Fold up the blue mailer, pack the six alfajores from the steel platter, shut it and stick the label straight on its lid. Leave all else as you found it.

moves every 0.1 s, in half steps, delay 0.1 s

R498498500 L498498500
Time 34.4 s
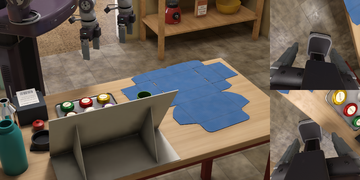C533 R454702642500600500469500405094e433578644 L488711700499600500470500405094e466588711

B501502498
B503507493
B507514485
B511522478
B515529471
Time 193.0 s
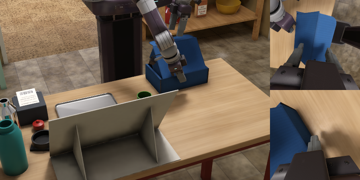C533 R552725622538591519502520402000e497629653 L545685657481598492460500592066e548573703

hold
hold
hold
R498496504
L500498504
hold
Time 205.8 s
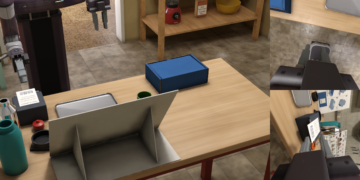C533 R384715607537534414514406469030e363627659 L463684665507599484408500461031e444569710

hold
hold
hold
hold
hold
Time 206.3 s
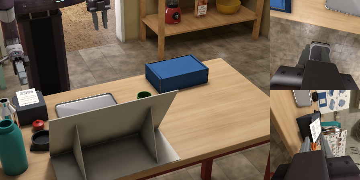C533 R384716607537534414513406469030e362628659 L463684665507599484408500461031e444569710

L500498500
hold
hold
R500498500
hold
R500506490
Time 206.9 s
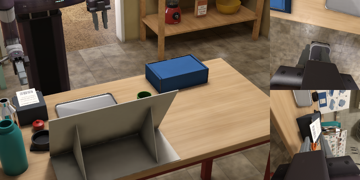C533 R384716607537534414513406469030e362628658 L463684665507599484408500461031e444569710

R504518472500502500500
R506522460
R510512464500502500500 L500500502
R510504470500502500495
R510500474
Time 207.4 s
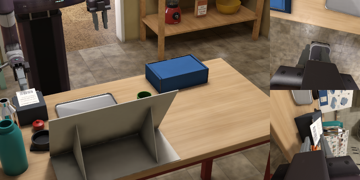C533 R386720598536534413513406469029e363632656 L463684665507599484408500461031e444569710

R508496482500500500475
R504494492
hold
hold
R500490500
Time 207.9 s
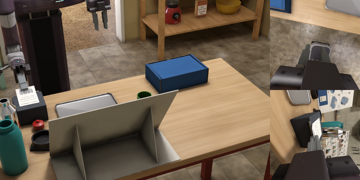C533 R387720595536534413513406468000e363632655 L463684665507598484408500461031e444569710

R500478502500500500500
R498468504
R498464508
R496460510
R494456514
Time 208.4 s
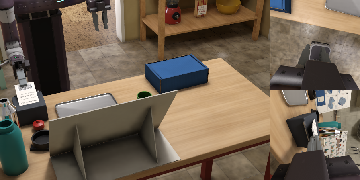C533 R387713596536534413513406468000e363624657 L463684665507599484408500461031e444569710

R492448524
R492444538
R492444556500498500500
R494444570
R494456560
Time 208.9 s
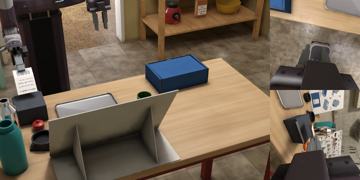C533 R385699607536535414513406468000e362609664 L463684665507599484408500461031e444569710

R496478530
hold
R500500500
hold
B500503500
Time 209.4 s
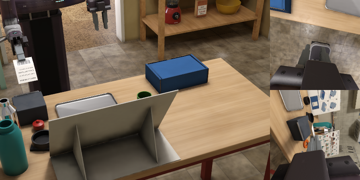C533 R385695612537535414513406468000e362607666 L463684665507599484408500461031e444569710

B501513500
B502526500
B503538500
B504549500
B505557500
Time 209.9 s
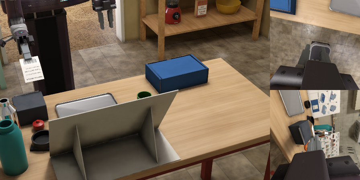C533 R396695616537535414513406468000e378607671 L475684669507599484408500461031e459569715

B506561500
B506561500
B505559500
B504552500
B504544500
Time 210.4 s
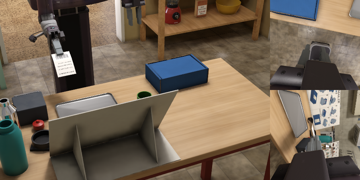C533 R428695627537535414513406468000e407607681 L506684679507599484408500461031e489569725

B503532501
B502519500
hold
hold
hold
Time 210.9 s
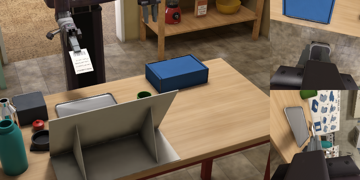C533 R439695630536535414513406468000e416607683 L517684683507599484408500461031e497569727

hold
hold
hold
hold
hold
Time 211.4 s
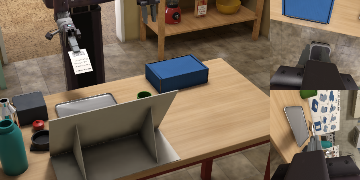C533 R439695630537535414513406468000e416607684 L517684683507599484408500461031e498569727

R540496512
R582494522
R600492526
R602494528
R600492526
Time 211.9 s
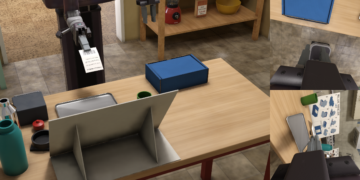C533 R455694634536534413513406468000e431606692 L517684683507599484408500461031e497569727

R598492526500498500500 L504496498500500500493
R596494526 L536490486
R598494526 L570486472500500498492
R598494524 L586484466
R600492524 L588482464500498500493
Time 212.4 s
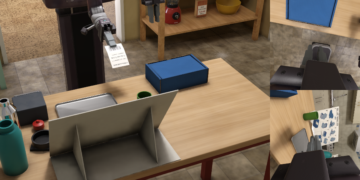C533 R483693640537534414513406468000e446608702 L527682678507599484408500461018e503571726

R598492526 L586482466
R594492526498498500500 L586480466498500498497
R594494526 L586480464498500498500
R598492526 L580484460500498498495
R598494524 L540498452
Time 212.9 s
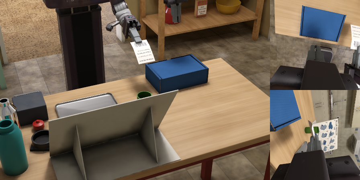C533 R510692647537534414513406469000e457613710 L551678668506599484408499460000e515579721

R598494524 L492514444
R594500522 L448524448498500498500
R586512518500498500500 L428526462
R558536506 L446518480
R528558494
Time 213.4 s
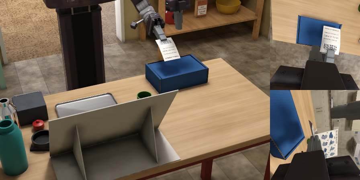C533 R536693652537534414513406469000e467628714 L545683656507599484408500460000e511584713

R508556492 L496498500
R500542494
R496522498
hold
R496498500500500500500
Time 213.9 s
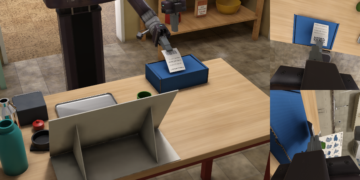C533 R539705650538534414514406469000e468638714 L544683656507598484409500460000e511584714

hold
hold
hold
hold
R494496500 L496496502
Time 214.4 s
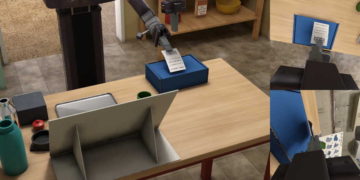C533 R539705650538534414514406469000e468638713 L544683656507598484408500460000e511584714

hold
R496496502
L496498502
hold
hold
R504506500500498500500 L500514486496524500500
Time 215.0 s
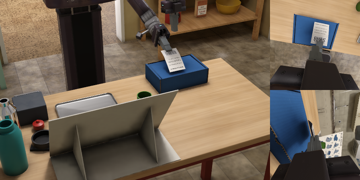C533 R538705650538534414514406469000e468637713 L544683656507598484408500460000e511584714

R510516500 L504530472490548498500
R508524502 L506536466486556496500
R502524508 L506536466486558496500
R496524510 L502536468486558498500
R494524510 L502536470486558498500
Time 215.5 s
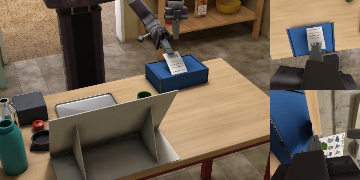C533 R540710651538534414514406469000e468645714 L545692648499596474400500503000e517594710

R492524510 L504538470486556496500
R492524510500498500500 L504542470486552496500
R492524510 L502548478490538498500
R492522508 L500552488494522500500
R496510506 L498556496496510500500
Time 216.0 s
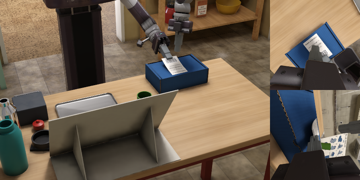C533 R539717653539535415515406469000e467650715 L546704641487594467410503544000e522608706

L498556498
L498556500
L498556500
L498544500
L498528502
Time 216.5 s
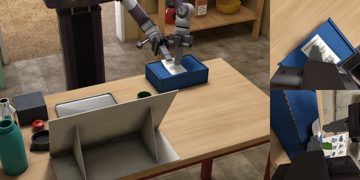C533 R539718654539534415515406469000e467651715 L546719640486593467412503547000e524621703

L498514502
L498506502
L498502502
L496494504
L492486514
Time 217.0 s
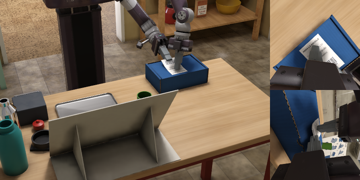C533 R539718654539535415515406469000e467651715 L546722640486593466412503546000e524622703

L488482524
L484488532
L482500534
R496498500 L488512524
L494520510
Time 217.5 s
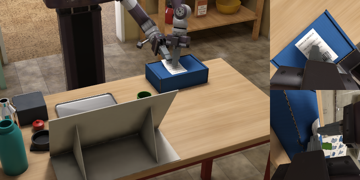C533 R539718654539534415515406469000e467651715 L543720647486593466411504546000e524615705

L498514504
R498490500498502498510
R496486500498502498509 L498508502
R496490506498500500504
R492490512
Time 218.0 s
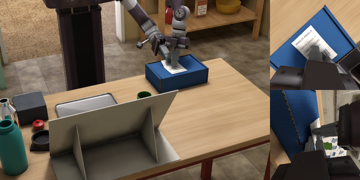C533 R539718654539535415514406468009e467650715 L543722648486593466411503546000e524616705

R490490516
R486494524
R480494530
R470488530
R458484528 L498502502
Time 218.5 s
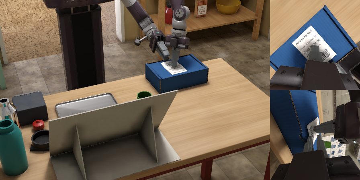C533 R535716660539534415514406469014e467643719 L543722648486593466411503546000e524617705

R450482526e486458514 L496488504e502502500
R450480522 L494472510
R466484514 L488468522500500498500
L482480536
L480490542
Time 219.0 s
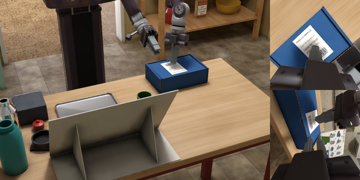C533 R525712666539534415515406469014e465635722 L542718651486593467412504546000e523610708

L482498538
L488512526
R496498502 L492522512
L496524504
L496520502
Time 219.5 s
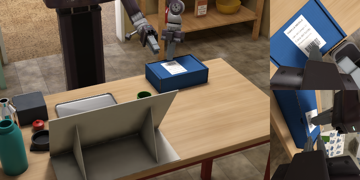C533 R525713666539534414515406469014e465635722 L539721658486593467412504546000e523610710

R498498500 L498512502
L498498502500500500510
L504466504500500500507
R498496500500500500509 L514430506500500500505
R496478502504500500500 L528418516
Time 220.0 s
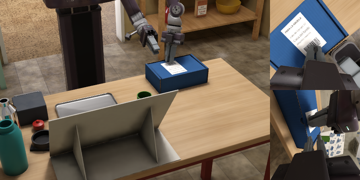C533 R525713665539535414515406469015e465635722 L540718658486593467412504547009e523606711

R496460502508500502508 L538428526500500500512
R498452502510500506500 L542436530
R498452500512500506509 L544440530500500500511
R498452500512502506500 L544438530
R498452500510502504509 L544436530502500500512
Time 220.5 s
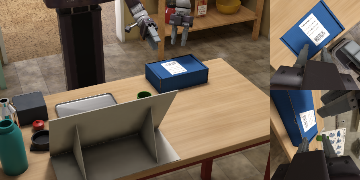C533 R525702666538543418518410461041e463620721 L551700665486593466412504546039e526594720

R498452500510500504500 L542438530
R498454500510500504500 L540444528
R498472500506500504500 L524464518
L508484508
hold
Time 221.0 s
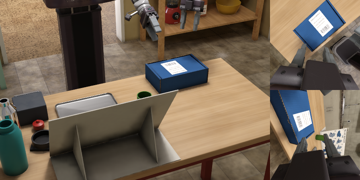C533 R525693666536550421521413455050e461610720 L560688671486593467411503546051e528589726

R496498500
hold
hold
hold
hold
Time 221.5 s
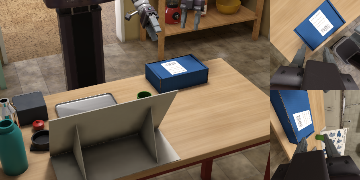C533 R525693665536550421521413455050e461610720 L560688671486593467411503546051e528589726

hold
hold
hold
hold
hold
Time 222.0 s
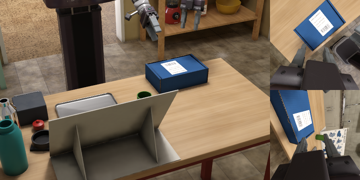C533 R525693665536550421521413455050e461610720 L561688671486593467411503546051e528589726

done
